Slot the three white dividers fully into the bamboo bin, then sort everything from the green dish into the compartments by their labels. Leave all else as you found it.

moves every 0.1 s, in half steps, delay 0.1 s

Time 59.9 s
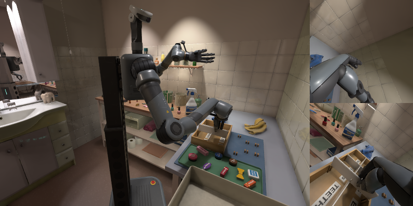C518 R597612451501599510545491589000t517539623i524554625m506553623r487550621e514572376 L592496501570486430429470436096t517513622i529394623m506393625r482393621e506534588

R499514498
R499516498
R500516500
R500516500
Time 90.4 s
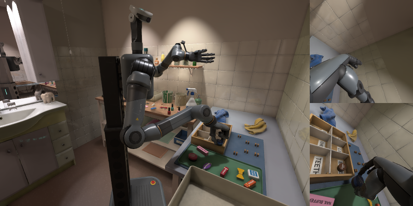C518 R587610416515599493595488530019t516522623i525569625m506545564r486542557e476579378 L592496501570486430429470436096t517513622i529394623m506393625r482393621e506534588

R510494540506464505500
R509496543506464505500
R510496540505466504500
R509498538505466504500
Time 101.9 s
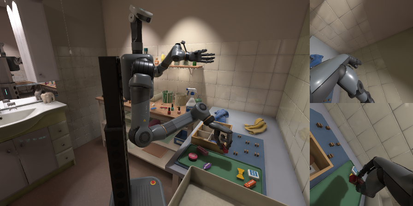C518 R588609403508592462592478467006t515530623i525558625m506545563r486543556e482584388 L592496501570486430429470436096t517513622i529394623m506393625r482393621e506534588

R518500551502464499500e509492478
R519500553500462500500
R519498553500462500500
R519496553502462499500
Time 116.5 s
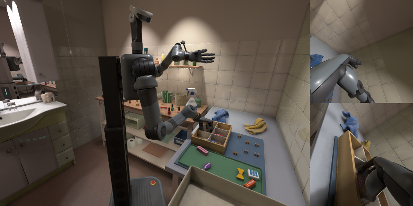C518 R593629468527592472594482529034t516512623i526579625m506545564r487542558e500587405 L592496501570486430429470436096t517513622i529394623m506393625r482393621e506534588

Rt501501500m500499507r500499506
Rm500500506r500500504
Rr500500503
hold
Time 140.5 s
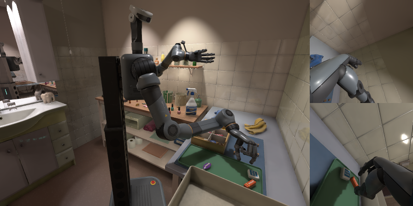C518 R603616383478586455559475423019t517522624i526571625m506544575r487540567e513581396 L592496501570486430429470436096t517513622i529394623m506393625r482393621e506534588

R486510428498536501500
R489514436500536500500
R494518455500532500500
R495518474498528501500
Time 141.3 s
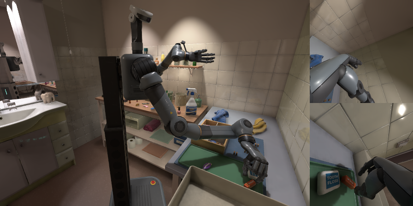C518 R600622367460586467525475406019t517522624i526571625m506544575r487540567e523578398 L592496501570486430429470436096t517513622i529394623m506393625r482393621e506534588

hold
hold
hold
R503516500
R504532502
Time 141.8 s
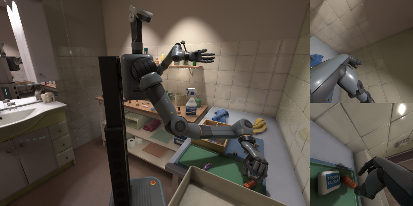C518 R600622367460586467525475406019t517522624i526571625m506544575r487540567e524577399 L592496501570486430429470436096t517513622i529394623m506393625r482393621e506534588

R504536502
R503530500
R500518500
hold
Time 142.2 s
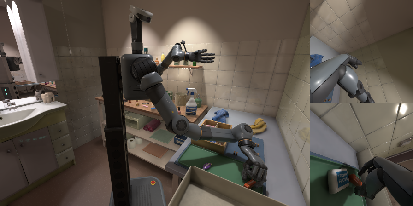C518 R601629367460585467525475406019t517522624i526571625m506544575r487540567e525577401 L592496501570486430429470436096t517513622i529394623m506393625r482393621e506534588

hold
R500500500t500504500i500496500
Rt500506500i499494500
Ri499494500
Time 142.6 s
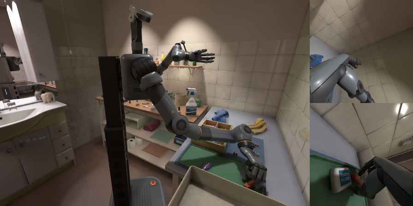C518 R600630367460585467525475406016t517524624i526569625m506544575r487540567e525577401 L592496501570486430429470436096t517513622i529394623m506393625r482393621e506534588

Rt500505500i499494500
Rt500504500i499493500
Rt500504500i499493500
Rt500500499i500497499
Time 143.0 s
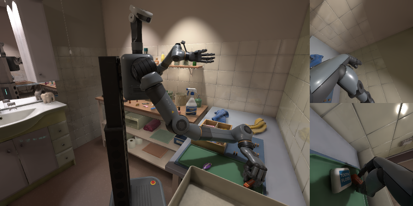C518 R601630367460585467525475406007t517529624i525563626m506544575r487540567e525577401 L592496501570486430429470436096t517513622i529394623m506393625r482393621e506534588

Rt501506498i500493497m500500499r500500499
Rt502513496i499488495m500500497r500500497
Rt502518495i499485494
R500496500t502517495m500500497r500500497
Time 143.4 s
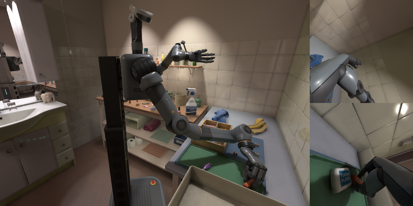C518 R601630367460585467525475406006t516530623i525560625m506544573r487540566e525577401 L592496501570486430429470436096t517513622i529394623m506393625r482393621e506534588

R498472501m500500497r500500497
R500448503501496502500m500500497r500500497
R501440514502482503500t504515496m500500497r500500497
R501446532501470504500
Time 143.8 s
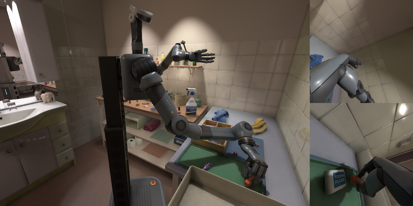C518 R601622368461586466528476407004t515531623i525560625m506544569r487540561e522578398 L592496501570486430429470436096t517513622i529394623m506393625r482393621e506534588

R503460560501464504500m500500497r500500497e470514487
R506476585501462504500e477512500
R508486594502462506500
R508486594504462505500t505515495m500500497r500501498
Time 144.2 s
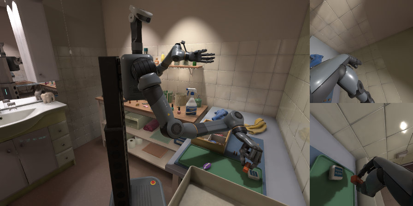C518 R602615381469585457552478418004t515531623i525560625m506544566r487540558e517581398 L592496501570486430429470436096t517513622i529394623m506393625r482393621e506534588

R508486591504462505500
R508486591504462505500
R508486591502464506500m500501499r500502499
R508486591501464504500
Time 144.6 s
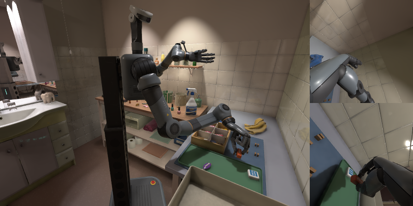C518 R604612401479585452574482435005t516531623i525560625m506544563r487542557e515582401 L592496501570486430429470436096t517513622i529394623m506393625r482393621e506534588

R509486593502462503500e503500510
R507486592504462505500e504500509
R507486590504462505500e507500512
R507486590504462505500e509500516
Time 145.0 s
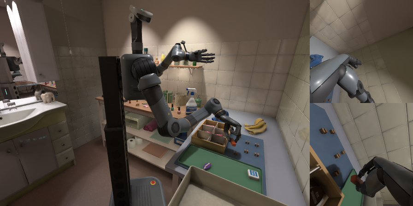C518 R606609421490585448590485458005t516531623i525560625m506545563r486543556e516582404 L592496501570486430429470436096t517513622i529394623m506393625r482393621e506534588

R507486590504462505500e510498517
R507488590504462505500e512496519
R509494588504462505500e510496517
R507502580504464505500e510496513
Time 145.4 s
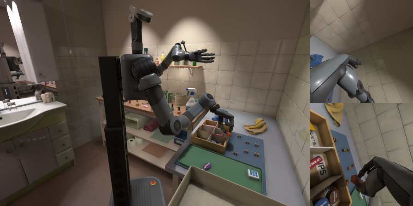C518 R607606440502586449598489485005t516531623i525560625m506545563r486543556e519581408 L592496501570486430429470436096t517513622i529394623m506393625r482393621e506534588

R505514556502468503500
R501524532502472503500
R500526513502480503500
R498520504501486502500
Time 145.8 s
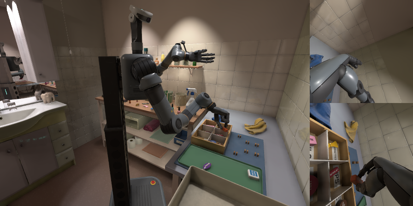C518 R609609451511587451599492508005t516531623i525560625m506545563r486543556e518581407 L592496501570486430429470436096t517513622i529394623m506393625r482393621e506534588

R500510500
R500504500
R500500500
hold
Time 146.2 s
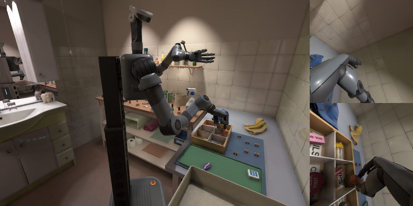C518 R609611452513587452599492512005t516531623i525560625m506545563r486543556e518582406 L592496501570486430429470436096t517513622i529394623m506393625r482393621e506534588

hold
hold
R500520500
R501540502
R501554502
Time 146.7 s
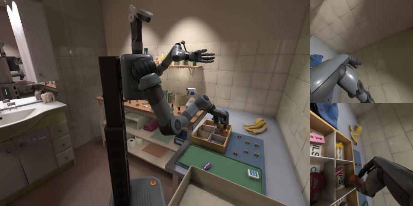C518 R609614452512587452599492512005t516531623i525560625m506545563r486543556e517582406 L592496501570486430429470436096t517513622i529394623m506393625r482393621e506534588

R500556500
R499550498
R500542497
R500530497
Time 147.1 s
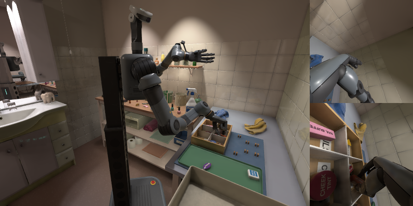C518 R609624452513587452599492512005t516531623i525560625m506545563r486543556e516582407 L592496501570486430429470436096t517513622i529394623m506393625r482393621e506534588

R499520496t503512497i499489496
R499512496t501504499i500496499
Rt500499500i500501500
R499504498501502502500t500499500i500501500
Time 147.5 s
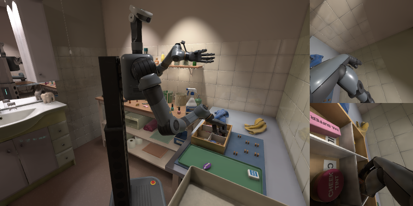C518 R609628452513587452599492512006t516530623i525560625m506545563r486543556e516583407 L592496501570486430429470436096t517513622i529394623m506393625r482393621e506534588

Rt500498500i500502500
Rt500498500i500502500
Rt500496500i500504500
Rm500500501
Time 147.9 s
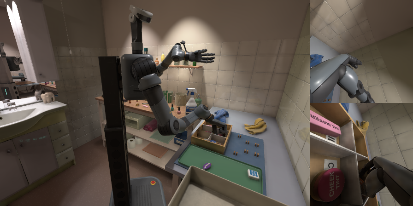C518 R609629452512587452599493511010t516528623i525563625m506545563r486543556e516583408 L592496501570486430429470436096t517513622i529394623m506393625r482393621e506534588

Rt501499500i501503500m500499505r500499505
Rt501500500i500502500m500500506r500497506
Rm500500506r500498507
Ri500501500m500500506r500499506
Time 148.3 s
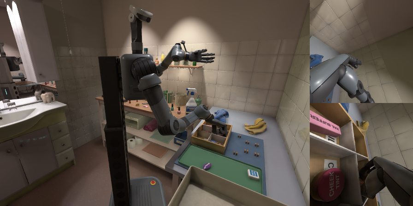C518 R609629452512587452599493511013t516526623i525566625m506544567r487542560e516583408 L592496501570486430429470436096t517513622i529394623m506393625r482393621e506534588

Rm500500505
Rm500499504r500500503
hold
R500496500
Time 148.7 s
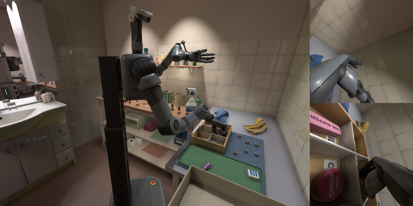C518 R609629452512587452599493511013t517526623i525567625m506544574r487541566e516583408 L592496501570486430429470436096t517513622i529394623m506393625r482393621e506534588

R500472500
R500446500
R502428499502510499500e512496503
R498424494502522499500t500497500i500503500e518494514
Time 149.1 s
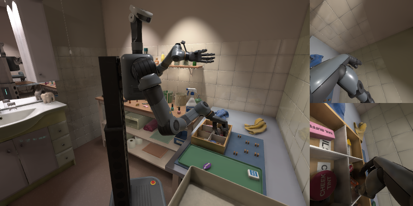C518 R609619452511587452599492508013t517526623i525567625m506543574r487541567e517582408 L592496501570486430429470436096t517513622i529394623m506393625r482393621e506534588

R486440481502530499500t500492500i501507500
R473464463503534498500
R455488443503538498500
R443500427503538498500i500502500
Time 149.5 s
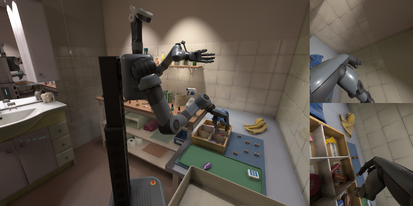C518 R603610444501588453598491484024t517518623i526574625m506543574r487541567e514583409 L592496501570486430429470436096t517513622i529394623m506393625r482393621e506534588

R440508423503538498500
R441512421502538499500
R441514424502538499500
R441514424503538498500
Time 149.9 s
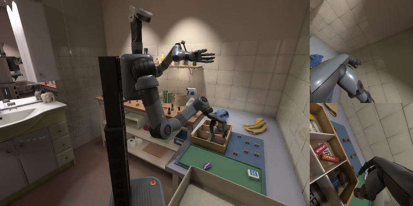C518 R590612428489590457590490457025t516518623i526575625m506543574r487541567e503586404 L592496501570486430429470436096t517513622i529394623m506393625r482393621e506534588

R443512423503538498500
R443512423502538499500
R441510424502538499500
R441512424503538498500
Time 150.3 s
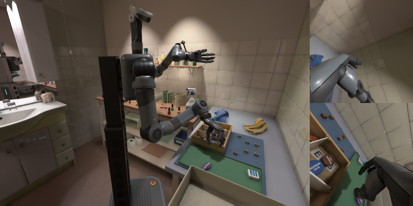C518 R579615413481591463576490436025t516518623i526575625m506543574r487541567e494587402 L592496501570486430429470436096t517513622i529394623m506393625r482393621e506534588

R440516423503536498500
R441518424502534499500
R456522441502532499500
R471526462502528499500
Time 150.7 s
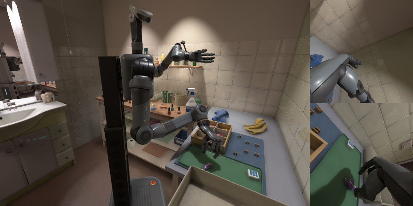C518 R566618397474592472556491418025t516518623i526575625m506543574r487541567e483587399 L592496501570486430429470436096t517513622i529394623m506393625r482393621e506534588

R487524482502520499500
R495518494500514500500
hold
hold
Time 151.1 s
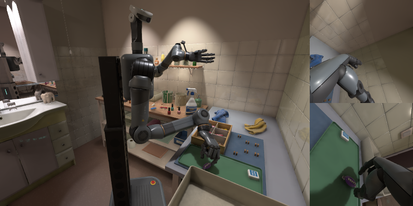C518 R563623394470593476544491411025t516518623i526575625m506543574r487541567e481588402 L592496501570486430429470436096t517513622i529394623m506393625r482393621e506534588

R500500500
hold
hold
hold
R503512500501500502500
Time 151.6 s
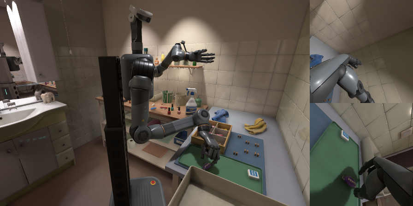C518 R563623394470593476544491411025t516518623i526575625m506543574r487541567e481588402 L592496501570486430429470436096t517513622i529394623m506393625r482393621e506534588

R504524502
R504526502
R501524502
R500522500
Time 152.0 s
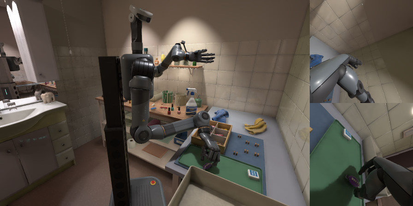C518 R564627394470592477544492411025t516518623i526575625m506543574r487541567e481588402 L592496501570486430429470436096t517513622i529394623m506393625r482393621e506534588

R500518500
R500510500
hold
hold
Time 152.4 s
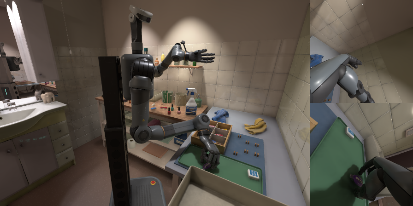C518 R564630394470592477544492411025t516518623i526575625m506543574r487541567e481588403 L592496501570486430429470436096t517513622i529394623m506393625r482393621e506534588

Rt501503500i500497500
Rt500505500i499495500
hold
Rt500504500i500495500
Rt500503500i499495500
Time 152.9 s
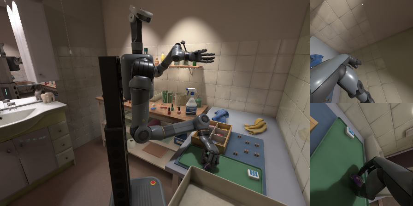C518 R564630394470592477544492411018t517522623i526570625m506543574r487541567e481588403 L592496501570486430429470436096t517513622i529394623m506393625r482393621e506534588

Rt500503500i499495500
Rt500503500i500495500
Rt500503500i499495500
Rt500499500i500498499
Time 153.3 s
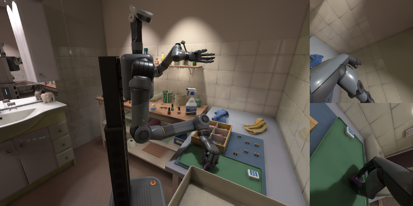C518 R564630394470592477544492411013t517525623i525565625m506543574r487541567e481588403 L592496501570486430429470436096t517513622i529394623m506393625r482393621e506534588

Rt501505499i500494498m500500499r500500499
Rt501512497i499489496m500500497r500500497
Rt502516496i499486495
R500496500m500500497r500500497
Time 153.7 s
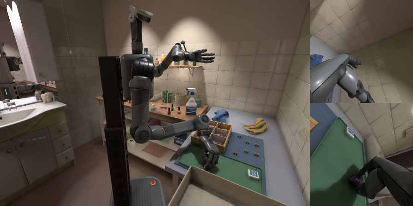C518 R564630394470592477544492411011t516526623i525563624m506544573r487541565e481588403 L592496501570486430429470436096t517513622i529394623m506393625r482393621e506534588

R500472500i499486495m500500497r500500497
R500446500500498500500t503514497m500500497r500500497
R500426503501490502500m500500497r500500497
R503418508501480502500t503515497m500500497r500500497e505496476
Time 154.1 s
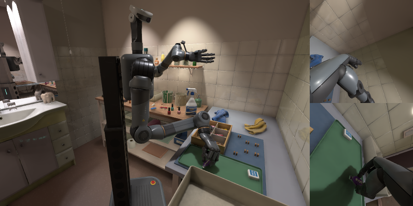C518 R564623394470593477546492411010t516527623i525562624m506544569r487541561e481588402 L592496501570486430429470436096t517513622i529394623m506393625r482393621e506534588

R519434528501470504500
R538458551502464506500m500500497r500501498
R555480574502464506500
R565492584501464504500
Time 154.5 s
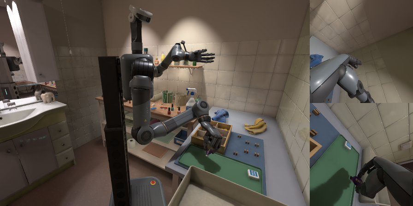C518 R570610402473592471565495424010t516527623i525562624m506544566r487541558e488588400 L592496501570486430429470436096t517513622i529394623m506393625r482393621e506534588

R567498587501462504500m500501498r500501498
R566498588504462505500
R563498588504462505500
R566498588502462503500
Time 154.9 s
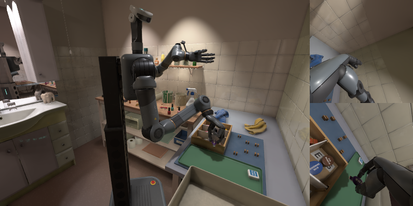C518 R584610421479591465583499445010t516527623i525562624m506545563r486542556e501587406 L592496501570486430429470436096t517513622i529394623m506393625r482393621e506534588

R566498588502462503500
R566498588504462505500e560484523
R566498588504460505500e563480521
R566498588504460505500e573472508
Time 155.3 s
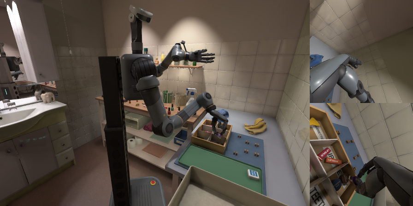C518 R598609440486591461595502470010t516527623i525562624m506545563r486542556e514583412 L592496501570486430429470436096t517513622i529394623m506393625r482393621e506534588

R566498588505462504500e582462499
R566498585505462504500e582454499
R566500585504464505500e575452514
R564502582502466503500e568450524
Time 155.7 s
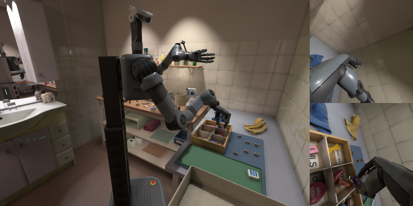C518 R610609456493591460600506495010t516527623i525562624m506545563r486542556e528577412 L592496501570486430429470436096t517513622i529394623m506393625r482393621e506534588

R553508571504468502500e554456519
R541514552505472504500
R523516528504478502500t504514496
R508514511503486500500
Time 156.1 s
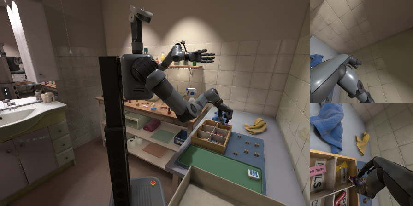C518 R622610471499591459598509519010t516527623i525562624m506545563r486542556e539568417 L592496501570486430429470436096t517513622i529394623m506393625r482393621e506534588

R500510500503494500500
R499502498503498500500
hold
R500500500
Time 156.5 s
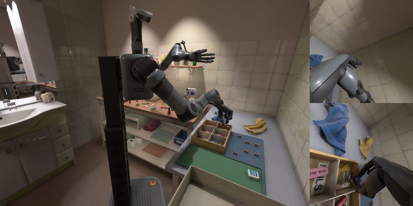C518 R623612473502592461596509525010t516527623i525562624m506545563r486542556e540568417 L592496501570486430429470436096t517513622i529394623m506393625r482393621e506534588

hold
hold
R500520500
R500542503
R500554503
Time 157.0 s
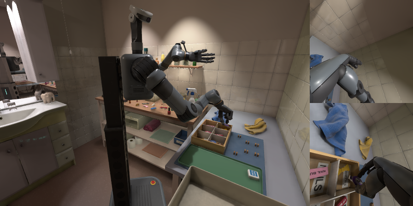C518 R623614473502592461596509525010t516527623i525562624m506545563r486542556e539568417 L592496501570486430429470436096t517513622i529394623m506393625r482393621e506534588

R500556500
R500550500
R500538500
R500526500
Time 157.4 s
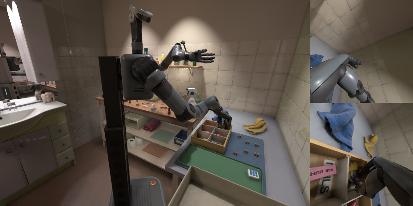C518 R623625473501592461596509525010t516527623i525562624m506545563r486542556e538569420 L592496501570486430429470436096t517513622i529394623m506393625r482393621e506534588

R500518500t502511497i499490497
R500510500t501504499i500497499
Rt500499500i500501500
Rt500499500i500501500
